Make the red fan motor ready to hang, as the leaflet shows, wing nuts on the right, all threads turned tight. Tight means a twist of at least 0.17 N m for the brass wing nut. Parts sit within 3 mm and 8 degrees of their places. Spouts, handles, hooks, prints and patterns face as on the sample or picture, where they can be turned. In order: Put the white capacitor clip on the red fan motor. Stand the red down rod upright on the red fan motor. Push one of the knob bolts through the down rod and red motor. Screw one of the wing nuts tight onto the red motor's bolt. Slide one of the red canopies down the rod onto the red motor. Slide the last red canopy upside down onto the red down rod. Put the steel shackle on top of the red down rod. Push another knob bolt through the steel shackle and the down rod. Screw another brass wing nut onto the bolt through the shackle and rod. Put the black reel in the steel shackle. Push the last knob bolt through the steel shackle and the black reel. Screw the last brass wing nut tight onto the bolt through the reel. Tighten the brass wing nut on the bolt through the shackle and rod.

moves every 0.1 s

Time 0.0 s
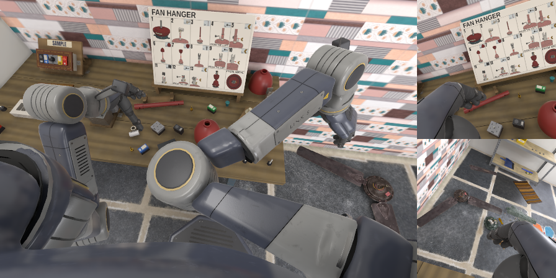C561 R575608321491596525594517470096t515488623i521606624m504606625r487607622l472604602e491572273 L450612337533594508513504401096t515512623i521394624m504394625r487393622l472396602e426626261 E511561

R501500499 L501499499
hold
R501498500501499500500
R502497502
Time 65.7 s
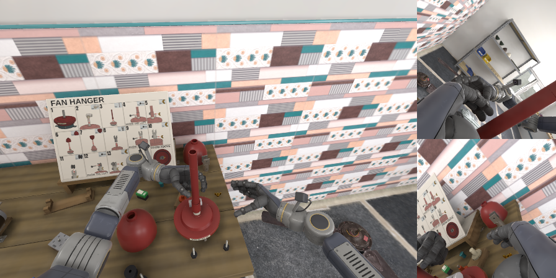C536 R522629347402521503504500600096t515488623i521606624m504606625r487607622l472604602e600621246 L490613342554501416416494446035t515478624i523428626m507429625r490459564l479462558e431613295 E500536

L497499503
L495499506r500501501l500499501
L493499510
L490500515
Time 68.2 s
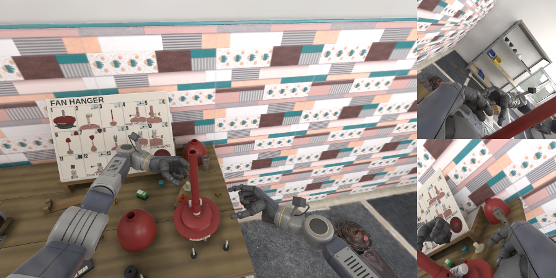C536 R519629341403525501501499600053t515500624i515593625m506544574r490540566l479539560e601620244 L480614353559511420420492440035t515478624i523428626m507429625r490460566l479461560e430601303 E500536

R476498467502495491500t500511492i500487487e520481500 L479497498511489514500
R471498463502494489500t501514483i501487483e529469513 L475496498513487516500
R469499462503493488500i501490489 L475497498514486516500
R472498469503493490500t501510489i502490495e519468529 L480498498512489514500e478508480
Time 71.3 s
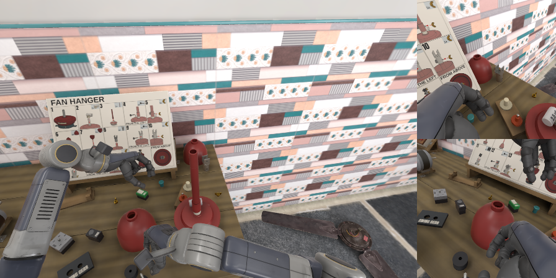C536 R461636304458588478453500588010t517529606i518565607m506543574r490540566l478539560e568621286 L451614354551585486473500404035t515478624i523428626m507429625r490460566l479461560e406616274 E500536

R499504497
R496511494500501500500
R493519491
R491524490500501500500
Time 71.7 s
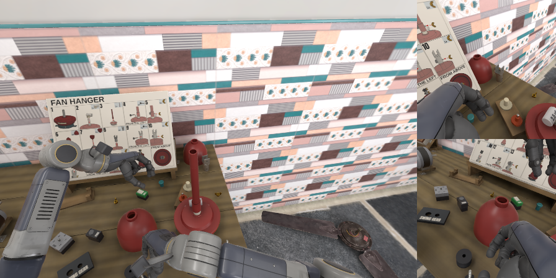C536 R459641302458588478453500589010t517529606i518565607m506543574r490540566l478539560e567623283 L451614354551585486473500404035t515478624i523428626m507429625r490460566l479461560e406616274 E500536

R491523492
R492520493e495504495
R494514495
R496510497
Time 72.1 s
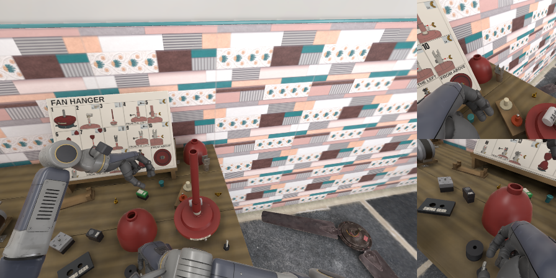C536 R455650299458588478454500589010t517529606i518565607m506543574r490540566l478539560e565626280 L451614354551585486473500404035t515478624i523428626m507429625r490460566l479461560e406616274 E500536

R498506498
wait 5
R501499500
hold
hold
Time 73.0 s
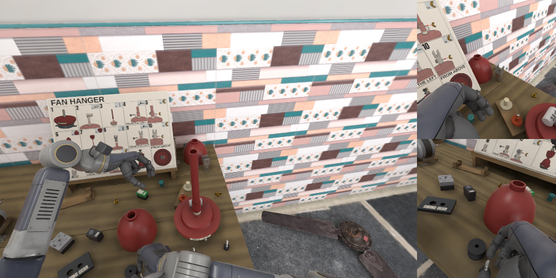C536 R454652299458588478454500589010t517529606i518565607m506543574r490540566l478539560e564626279 L451614354551585486474500404035t515478624i523428626m507429625r490460566l479461560e406616274 E500536

Rt500502500i500499500
Rt500505500i500496501
hold
Ri500495500
Ri501494500
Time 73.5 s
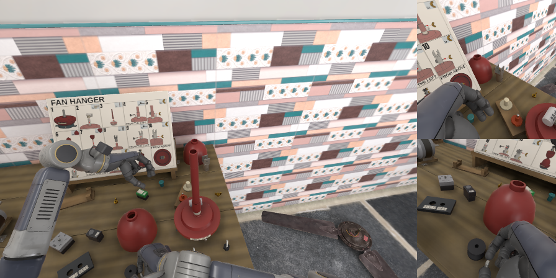C536 R454652299458588478454500589003t517534607i518561608m506543574r490540566l478539560e564626279 L451614354551585486473500404035t515478624i523428626m507429625r490460566l479461560e406616274 E500536

Rt500501500i501494500
Rt500502500i501495500
Rt500502500i500494500
Rt500503500i500495499
